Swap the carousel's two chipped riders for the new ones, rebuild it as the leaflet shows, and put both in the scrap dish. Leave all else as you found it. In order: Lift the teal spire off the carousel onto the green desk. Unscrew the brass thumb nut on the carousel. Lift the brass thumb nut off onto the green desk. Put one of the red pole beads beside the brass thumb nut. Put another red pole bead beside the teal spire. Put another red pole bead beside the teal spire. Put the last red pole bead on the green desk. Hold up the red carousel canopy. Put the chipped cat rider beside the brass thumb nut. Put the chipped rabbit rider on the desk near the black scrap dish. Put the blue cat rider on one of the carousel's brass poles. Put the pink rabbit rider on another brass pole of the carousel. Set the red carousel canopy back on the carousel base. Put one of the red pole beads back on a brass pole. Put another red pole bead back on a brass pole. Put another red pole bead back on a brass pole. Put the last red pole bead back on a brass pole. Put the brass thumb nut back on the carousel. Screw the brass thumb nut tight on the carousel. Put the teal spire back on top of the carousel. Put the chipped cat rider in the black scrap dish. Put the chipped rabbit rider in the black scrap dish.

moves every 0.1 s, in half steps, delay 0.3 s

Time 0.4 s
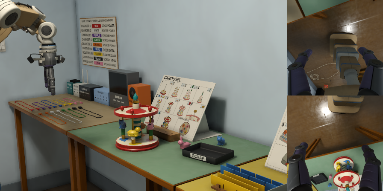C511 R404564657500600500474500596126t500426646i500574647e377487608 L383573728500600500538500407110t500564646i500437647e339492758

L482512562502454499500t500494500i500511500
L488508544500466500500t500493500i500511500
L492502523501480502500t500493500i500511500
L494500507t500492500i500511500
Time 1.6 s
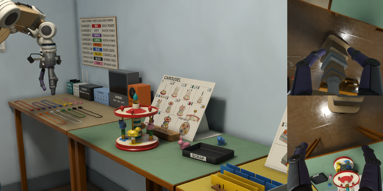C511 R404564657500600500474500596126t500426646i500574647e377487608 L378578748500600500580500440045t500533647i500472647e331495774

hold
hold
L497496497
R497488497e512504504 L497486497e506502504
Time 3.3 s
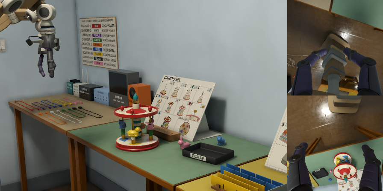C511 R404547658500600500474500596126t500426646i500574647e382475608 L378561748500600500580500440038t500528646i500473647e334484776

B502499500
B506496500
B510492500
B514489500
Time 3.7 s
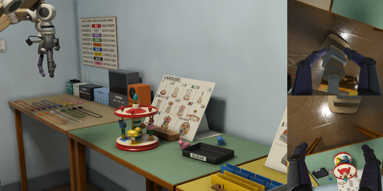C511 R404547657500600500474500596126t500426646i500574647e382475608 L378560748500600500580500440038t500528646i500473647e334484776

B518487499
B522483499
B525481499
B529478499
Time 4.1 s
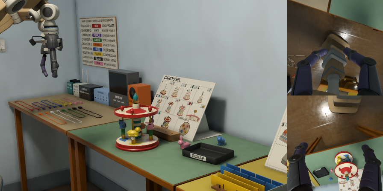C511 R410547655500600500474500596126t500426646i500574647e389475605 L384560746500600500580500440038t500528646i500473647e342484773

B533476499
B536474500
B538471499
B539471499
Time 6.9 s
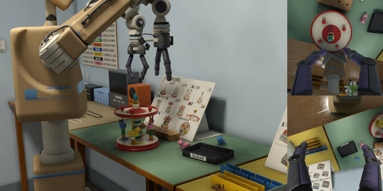C511 R514547611500600500475500597126t500426646i500574647e491475562 L490560702500600500579500438038t500528646i500473647e446484731

hold
hold
L490524506500498500500t500499500i500501500e499506507
L485554515500494500500e493508514
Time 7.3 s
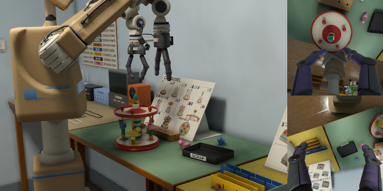C511 R514547611500600500475500597126t500426646i500574647e491475563 L490560702500600500579500438038t500528646i500473647e446484731

L485578515500492500500e501522517
L487588510501492497500e511540517
L491572504
L496546500
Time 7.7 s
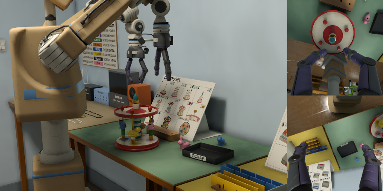C511 R514547611500600500475500597126t500426646i500574647e491475563 L488567704499600500580501440037t500527646i500473647e445485733

L497522499
hold
hold
hold
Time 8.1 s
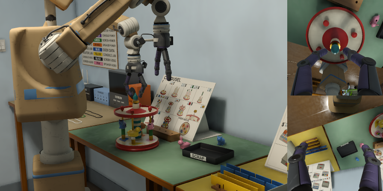C511 R514547612500600500475500597126t500426646i500574647e491475563 L487583706500600500582500443036t500527646i500474647e447492736

Lt500494500i500505500
hold
Lt500494500i500505500
Lt500494500i500505500
Lt500494500i500505500
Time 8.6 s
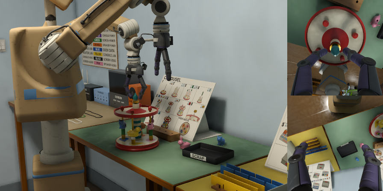C511 R514547611500600500475500597126t500426646i500574647e491475563 L487584706500600500582500443034t500526646i500475647e447493736

Lt500494500i500505500
Lt500500499i500505500
L497498497t500495498i500506498
Lt500485494i500519492
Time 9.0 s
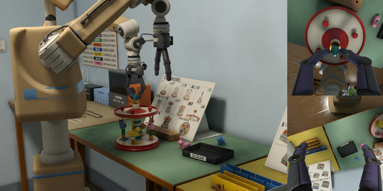C511 R514547611500600500475500597126t500426646i500574647e491475563 L487584706500600500582500443021t500518647i500481647e447493736

Lt500477489i500530484
Lt500475488i500533482
L497494499
L497490499
L497488499
L497484497
L497486497
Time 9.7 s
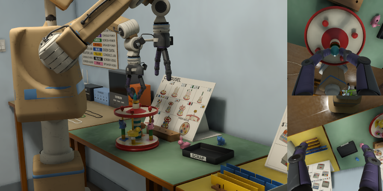C511 R514547611500600500475500597126t500426646i500574647e491475563 L487584706500600500582500443015t500516646i500484646e447493736

L499488498
L499492498
hold
hold
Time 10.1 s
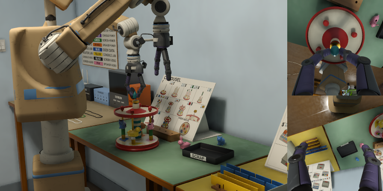C511 R514547611500600500475500597126t500426646i500574647e491475563 L487581706500600500582500443015t500515646i500484646e446492736

L496480502500502500500t500480491i500528486
L493466509500504500500t500482492i500525488
L486474534500510500500t500484493i500523490
L479488563500516500500t500485494i500521491
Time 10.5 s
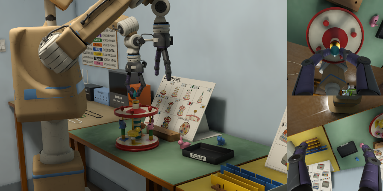C511 R514547611500600500475500597126t500426646i500574647e491475563 L487580706500600500582500443015t500515646i500484646e446492736

L471506586500520500500t500486495i500520492
L469522591501524502500t500487495i500519492
L469534591501524502500i500518493e459522537
L471546586502524499500t500487495i500517493e462528533
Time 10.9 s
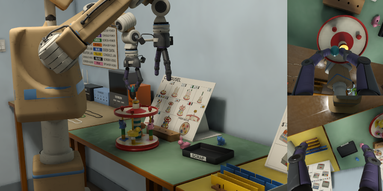C511 R514547611500600500475500597126t500426646i500574647e491475563 L483577719500600500575499434016t500516646i500483646e437491743

L472558579502524499500e472534527
L476568573502524499500t500488495e479548526
L480578561502524499500e490558522
L482588551502524499500e491570521
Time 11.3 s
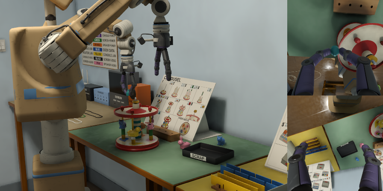C511 R514547612500600500475500597126t500426646i500574647e491475563 L477586737500600500563500422016t500516646i500483646e429496750

L486592538502524499500i500516493e496574517
L488596529501524497500e503570507
L492600516501524497500e514560498
L496600510501524497500e523558493
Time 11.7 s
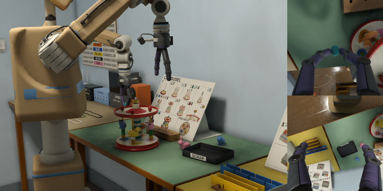C511 R514547612500600500475500597126t500426646i500574647e491475562 L473605750499600500548500412016t500516646i500483646e426508755

L497592503501520497500e528552488
L499576498501514497500
L500554496499508498500
L500530494
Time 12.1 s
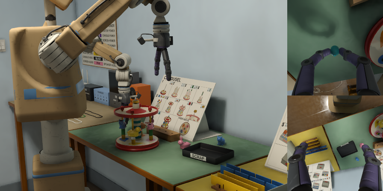C511 R514547611500600500475500597126t500426646i500574647e491475562 L471627755499600500532500405016t500516646i500483646e428522755

L500510496
hold
hold
L498498496
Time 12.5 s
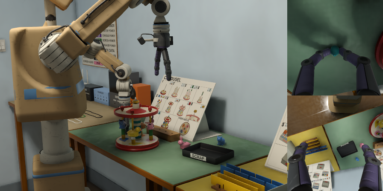C511 R514547611500600500475500597126t500426646i500574647e491475562 L471638755499600500527500404016t500516646i500483646e432529753

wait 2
Lt500494498i500509497
Lt500501500i500501500
Lt500502500i500498500
Lt500504500i500496500
Lt500510500i500492500
Lt500511500i500491500
Lt500510500i500491500
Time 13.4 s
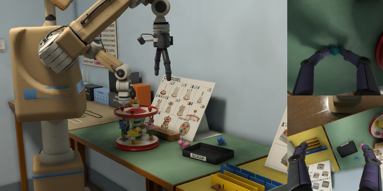C511 R514547611500600500475500597126t500426646i500574647e491475562 L471638755500600500527500404019t500517646i500481646e432529753

Li500493500
L499484498t500499500i500495500
L499462498
L498436496502506499500t500497500i500502500
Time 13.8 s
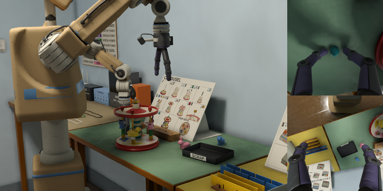C511 R514547611500600500475500597126t500426646i500574647e491475562 L471638755500600500527500404038t500528646i500474646e432529753

L498414496500514500500i500504500
L500402494500524500500
L501396487501534502500
L503394477501538502500
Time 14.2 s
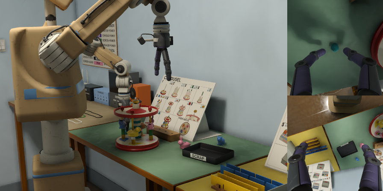C511 R514547612500600500475500597126t500426646i500574647e491475562 L471631755500600500525500403041t500527646i500470646e429525754

L507396465499540503500
L511404454499540503500
L517410443501540502500e523448482
L521418431501540502500e535436470
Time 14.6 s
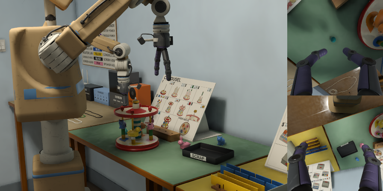C511 R514547611500600500475500597126t500426646i500574647e491475562 L472606751501600500498500400037t500527646i500473646e424511756

L522428419499540503500e542440465
L524440412499538503500e547452461
L525450405499540503500e552450452
L526462402499540503500e557454444
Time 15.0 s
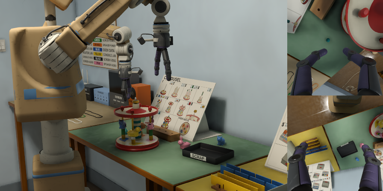C511 R514547612500600500475500597126t500426646i500574647e491475562 L476590740501600501472501404037t500527646i500473646e427502753

L528470401500538500500
L524480412500534500500
L519488431498526501500
L510492457498516501500
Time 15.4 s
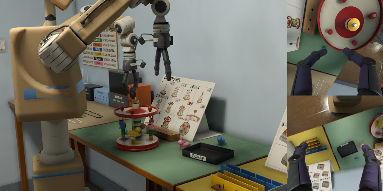C511 R514547611500600500475500597126t500426646i500574647e491475563 L482579721500600501445500416036t500527646i500473646e437491743

L503496481
hold
hold
L497496499
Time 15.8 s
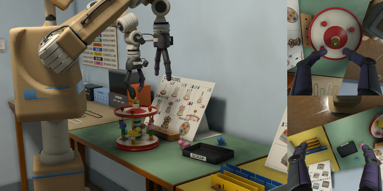C511 R514547611500600500475500597126t500426646i500574647e491475563 L487576706500600501429500429036t500527646i500473646e445488735

L497512499t500502500i500499500
L497538499499502498500
L497552499
L497548499
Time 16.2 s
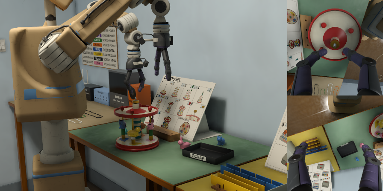C511 R514547611500600500475500597126t500426646i500574647e491475563 L487577706500600500429500429036t500527646i500473646e445488735

L497530497
L497512497
hold
hold
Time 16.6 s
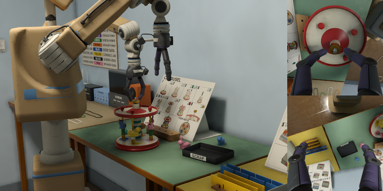C511 R514547612500600500475500597126t500426646i500574647e491475563 L487588706500600500429500430039t500528646i500473646e448495736

hold
Lt500495500i500504500
hold
hold
Lt500495500i500504500
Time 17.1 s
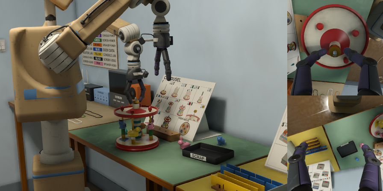C511 R514547611500600500475500597126t500426646i500574647e491475563 L487588706500600500429500430039t500528646i500473646e448495736

hold
Lt500495500i500504500
Lt500501500i500504500
Lt500494498i500509498
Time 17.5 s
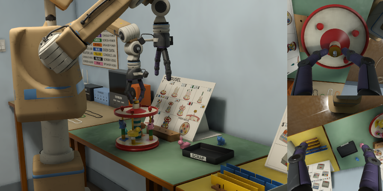C511 R514547611500600500475500597126t500426646i500574647e491475563 L487588706500600500429500430028t500522646i500477646e448495736

Lt500480492i500528488
Lt500468483i500542474
L497496497500498500500t500466480i500545470
L499496498500496500500t500466480i500546469
L499496498500494500500t500467481i500546470
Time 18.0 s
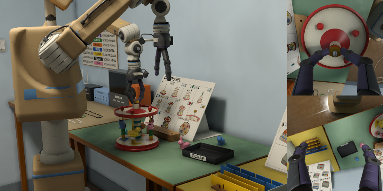C511 R514547611500600500475500597126t500426646i500574647e491475563 L487589706500600500429500430022t500519645i500481646e448495736

L499496498500490500500
L499496498500484500500
L499496498500478500500
L497496499500470500500
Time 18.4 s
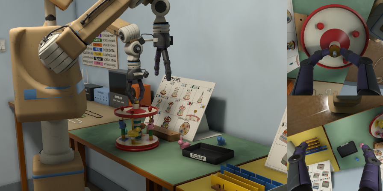C511 R514547611500600500475500597126t500426646i500574647e491475563 L487589706500600500431500427021t500518645i500481646e448495736

L497496499500462500500
L499496498500450500500
L497496499500438500500e503500497
L497496499500426500500
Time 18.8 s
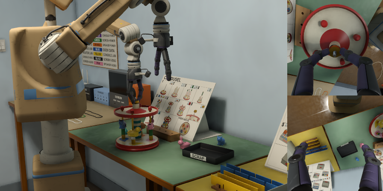C511 R514547611500600500475500597126t500426646i500574647e491475563 L487589706500600500450500413021t500518645i500481646e448496737

L497496499500412500500
L497496499500398500500
L497496499500396500500
L497496499500394500500e502502499
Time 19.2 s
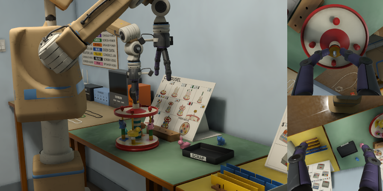C511 R514547611500600500475500597126t500426646i500574647e491475563 L487589706500600500496500400021t500518645i500481646e448497737

L497496497500396500500e503492492
L497496497500396500500
L497496497500396500500
L497496497500394500500e505500496
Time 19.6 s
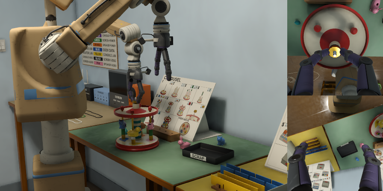C511 R514547611500600500475500597126t500426646i500574647e491475563 L487589706500600499568499427021t500518645i500481646e448499738

L497496497500394500500e504494494
L497496497500396500500
L497496497500396500500e504506498
L496496495500392500500e504496494
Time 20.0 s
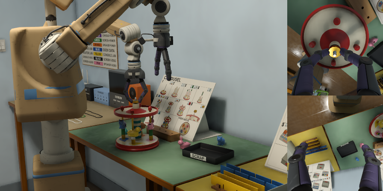C511 R514547612500600500475500597126t500426646i500574647e491475563 L487589706500600500600500499021t500518645i500481646e448498738

L496496495500394500500
L498496494500394500500e504504498
L498496494500394500500
L498496494500396500500e502494495
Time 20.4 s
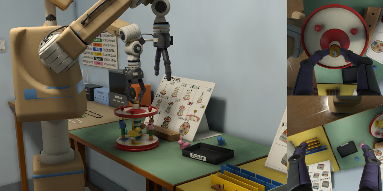C511 R514547612500600500475500597126t500426646i500574647e491475563 L487588706500600500571500570021t500518645i500481646e448498738

L498496496500394500500
L498496496500394500500
L498496496499396498500e503500497
L498496496499396498500e502492495
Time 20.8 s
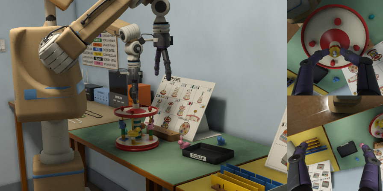C511 R514547611500600500475500597126t500426646i500574647e491475562 L487588706500600500488500599021t500518645i500481646e448498737

L500496496500394500500
L500496496500394500500e504504498
L498496496500394500500e502496495
L498496496500394500500e502494495
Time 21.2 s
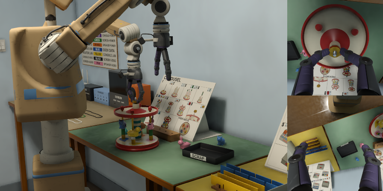C511 R514547611500600500475500597126t500426646i500574647e491475563 L487588706500600500421500561021t500518645i500481646e448498738

L499496498500396500500
L499496498500420500500
L499496498500460500500
hold
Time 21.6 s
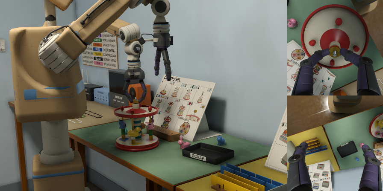C511 R514547611500600500475500597126t500426646i500574647e491475563 L487588706500600500400500495021t500518645i500481646e448498737

hold
Lt500474488i500537480
Lt500491497i500514495
Lt500501500i500499500
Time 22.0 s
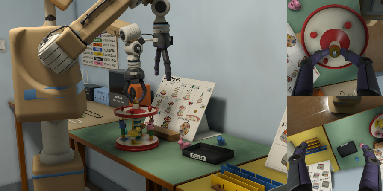C511 R514547611500600500475500597126t500426646i500574647e491475563 L487588706500600500405500468021t500518645i500481646e448499738

Lt500503500i500497500
Lt500504499i500496500
Li500497500
hold
Lt500502500i500498500
L497496497500508500500t500502501
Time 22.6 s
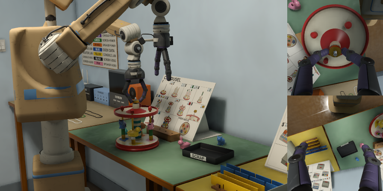C511 R514547611500600500475500597126t500426646i500574647e491475563 L487588706500600500405500469029t500523645i500477646e448499738

L497496497500546500500t500502501
L497498499502586499500i500499501e501486493
L499498498502604499500
L498496496500608500500
L497496497500612500500
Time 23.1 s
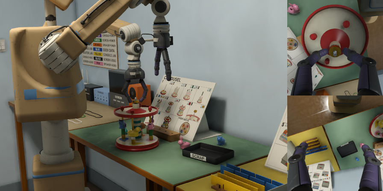C511 R514547611500600500475500597126t500426646i500574647e491475563 L487588706500600500401500484034t500526645i500475646e448499738

L497496499500608500500e501488493
L499498498500608500500
L498498496500610500500
L498496496500610500500e502486490
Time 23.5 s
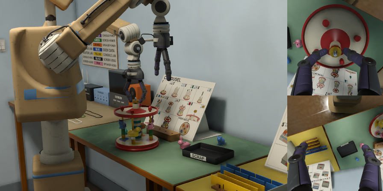C511 R514547611500600500475500597126t500426646i500574647e491475563 L487588706500600500421500561035t500526646i500474647e448496737

L497496499500610500500e502496495
L497498499502610499500
L497498499502610499500
L498496496500610500500e504502498
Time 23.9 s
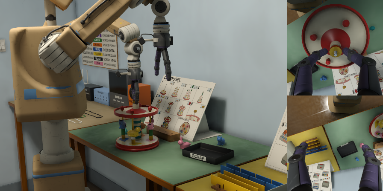C511 R514547611500600500475500597126t500426646i500574647e491475563 L487588706500600499491501600035t500526646i500474647e448493735

L498496496500608500500
L497498499502606499500
L497498499502610499500
L497496497500608500500e503508501
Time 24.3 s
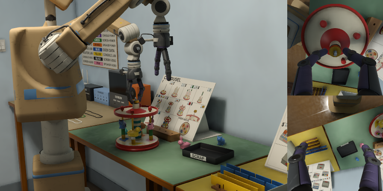C511 R514547611500600500475500597126t500426646i500574647e491475563 L487588706500600500568500573035t500526646i500474647e448493735

L498496496500610500500
L497498499500610500500
L499496498500610500500e504504498
L499496498502608499500
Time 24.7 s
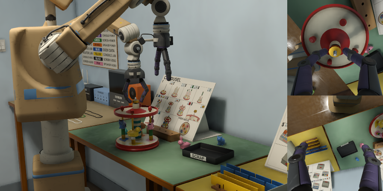C511 R514547611500600500475500597126t500426646i500574647e491475563 L487588706500600500600500500035t500526646i500474647e448493735

L497498499502608499500
L497498497500608500500e503506501
L497496497500610500500
L497496499500608500500
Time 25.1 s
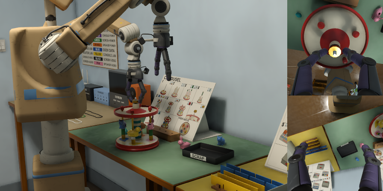C511 R514547611500600500475500597126t500426646i500574647e491475563 L487588706500600500567500425035t500526646i500474647e448493735

L499498498500610500500
L499498498500610500500
L499496498500602500500
L497496499500562500500
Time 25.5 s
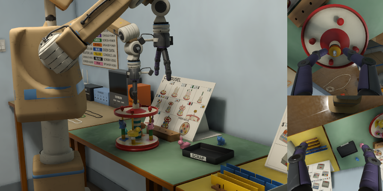C511 R514547611500600500475500597126t500426646i500574647e491475563 L487588706500600500491500400035t500526646i500474647e448493735

hold
hold
L497498499500500500500
hold
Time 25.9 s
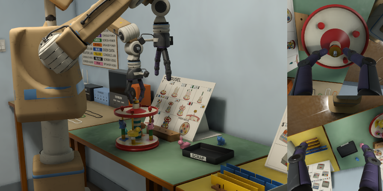C511 R514547611500600500475500597126t500426646i500574647e491475563 L487588706500600500430500429035t500526646i500474647e448491734

hold
Lt500496501i500506500
hold
Lt500495500i500506500
Lt500494500i500501500
Lt500496499i500505499
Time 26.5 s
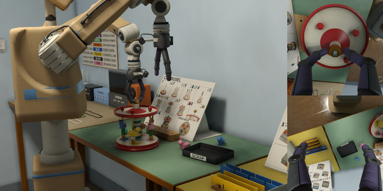C511 R514547611500600500475500597126t500426646i500574647e491475563 L487588706500600499429500430033t500525646i500475647e448491734

Lt500492497i500512496
Lt500489495i500519493
Lt500488495i500520492
L498496496502492499500t500487496
L498496496502454499500
L498496496500414500500
